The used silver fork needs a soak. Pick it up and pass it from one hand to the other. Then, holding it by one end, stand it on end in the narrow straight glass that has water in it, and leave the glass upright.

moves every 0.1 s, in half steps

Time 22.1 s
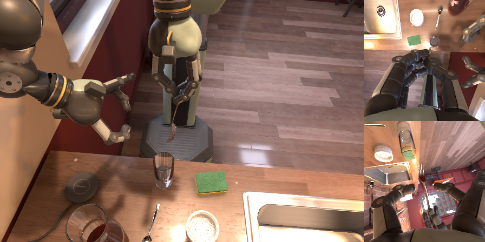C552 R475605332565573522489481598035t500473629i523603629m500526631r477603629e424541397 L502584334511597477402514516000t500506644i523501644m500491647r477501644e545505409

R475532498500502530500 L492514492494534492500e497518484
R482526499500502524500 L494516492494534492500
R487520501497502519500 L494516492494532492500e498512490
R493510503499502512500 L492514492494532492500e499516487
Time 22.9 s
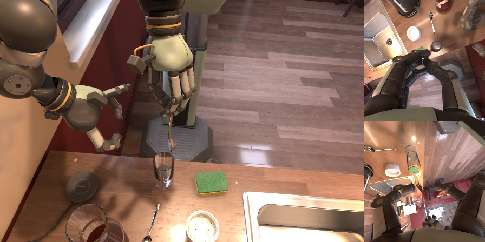C552 R470611331552583520494480598035t500473629i523603629m500526631r477603629e430538396 L498590329510594466419527552000t500506644i523502643m500490647r477502643e546508405

hold
hold
hold
L490510498
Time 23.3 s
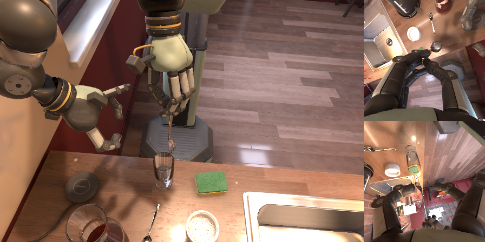C552 R470611331552583520494480598035t500473629i523603629m500526631r477603629e430538396 L498590329510593466419528552000t500506644i523502643m500490647r477502643e547508405

L478526495
L481544497e482544475
L493556499e500546470
L503564501
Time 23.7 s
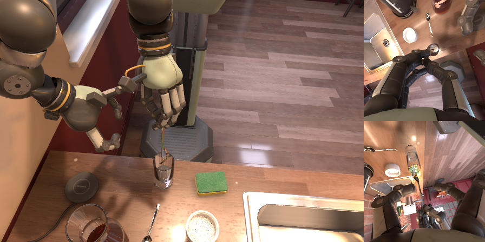C552 R470611330552583520494480598035t500473629i523603629m500526631r477603629e430539396 L494601328510594466419527552000t500506644i523502643m500490647r477502643e544516401

L505566502
L503564503
L502564504e503552472
L500562504501502502500t500491496m500518492e505552472
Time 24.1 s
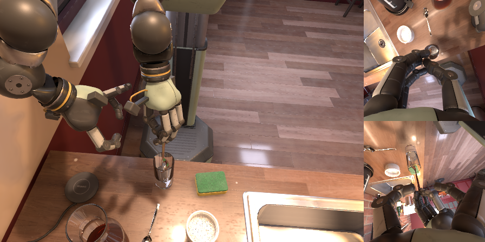C552 R470611331552583520494480598035t500473629i523603629m500526631r477603629e430538396 L494616328510594466419527552000t500506644i523502643m500490647r477502643e544524396

L503560501
L503548501
L502538504
L502528505
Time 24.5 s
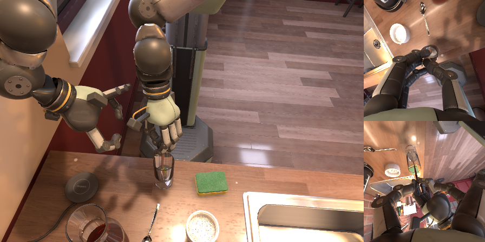C552 R470611330552583520494480598035t500473629i523603629m500526631r477603629e430538396 L494627328509594466419527553000t500506645i523502643m500491647r477502643e544531393

L503516503e499524492
L503508503e499520494
Le497512497
hold
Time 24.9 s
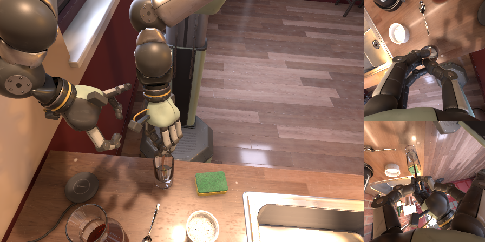C552 R470611331552583520494480598035t500473629i523603629m500526631r477603629e430539396 L494628328509594466419527552000t500506644i523502643m500491647r477502643e545533392

hold
Lt500494497m500514493
Lt500498499m500505498
Lt500501500m500499500
Li500499500r500499500
Lt500501500i500498500r500498500
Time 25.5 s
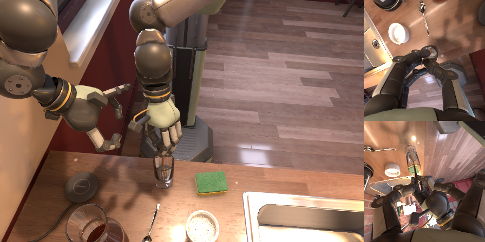C552 R470611331552583520494480598035t500473629i523603629m500526631r477603629e430539396 L494628328509594466419527553001t500507645i523502643m500489648r477502643e545533392

Lt500501500m500500499
Lt500504500i500496501m500498500r500496501
Lt500509500i500491502m500494499r500491502
Lt500512500i500486502m500492499r500486502
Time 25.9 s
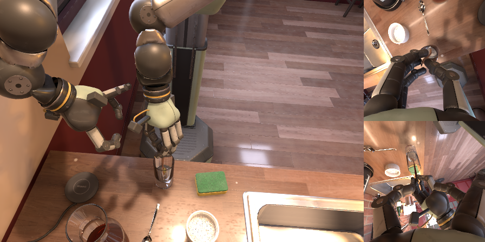C552 R470611331552583520494480598035t500473629i523603629m500526631r477603629e430539396 L494628328509594466419527553003t500509645i523499643m500487648r477499643e545533392

Lt500511500i500485502m500493499r500485502
Li500488502m500496500r500488502
Lm500499500
L502494504i500496501r500496501
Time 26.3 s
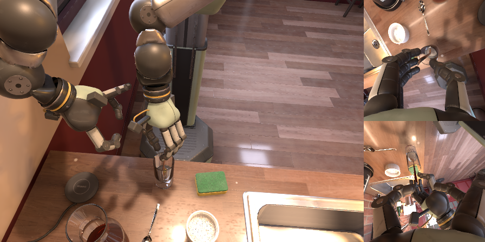C552 R470611331552583520494480598035t500473629i523603629m500526631r477603629e430539396 L494628328509594466419527553022t500520645i523483646m500480647r477483646e545533392

L502478505t500504500i500494500m500497500r500494500
L506458508t500507500i500492500m500493500r500492500
L511436515t500510500i500489500m500490500r500489500
L518422521t500512500i500489500m500489500r500489500
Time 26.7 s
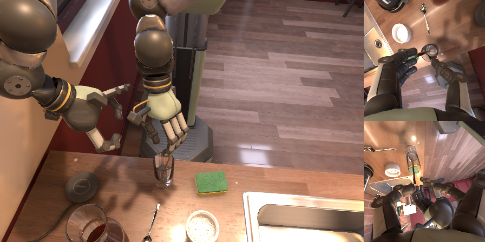C552 R470611330552583520494480598035t500473629i523603629m500526631r477603629e430539396 L495620329509594466419527553033t500526645i523475646m500475647r477475646e547528393

L529414522
L536418526i500495500r500495500
L537432523
L530452517
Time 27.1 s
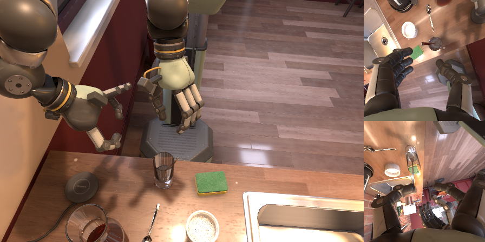C552 R471611331552583520494480598035t500473629i523603629m500526631r477603629e430539396 L501603334509594466419527553049t500534645i523467646m500467647r477467646e556516397

L517474510
hold
hold
hold
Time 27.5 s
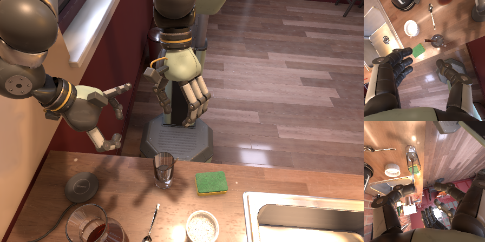C552 R471611330552583520494480598035t500473629i523603629m500526631r477603629e430539396 L503600335509594466419527553050t500535645i523467646m500467647r477467646e558514398

hold
hold
hold
hold
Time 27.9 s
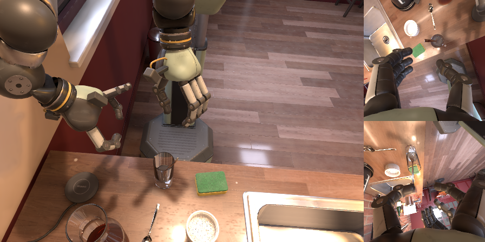C552 R471611331552583520494480598035t500473629i523603629m500526631r477603629e430539396 L503600335509594466419527553050t500535645i523467646m500467647r477467646e558514398

hold
hold
hold
hold
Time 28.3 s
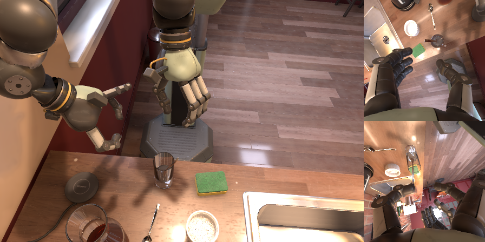C552 R470611331552583520494480598035t500473629i523603629m500526631r477603629e430539396 L503600335509594466419527553050t500535645i523467646m500467647r477467646e558514398

hold
hold
hold
hold
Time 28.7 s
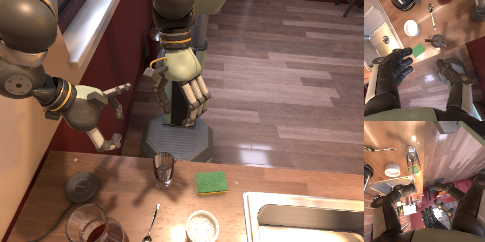C552 R471611331552583520494480598035t500473629i523603629m500526631r477603629e430539396 L503600335509594466419527553050t500535645i523467646m500467647r477467646e558514398

hold
hold
hold
hold
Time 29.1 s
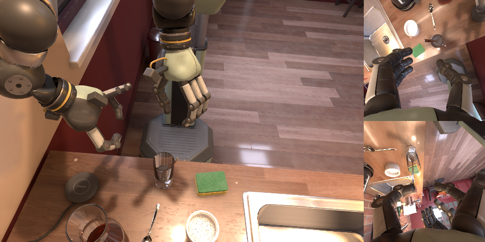C552 R470611331552583520494480598035t500473629i523603629m500526631r477603629e430539396 L503600335509594466419527553050t500535645i523467646m500467647r477467646e558514398

done
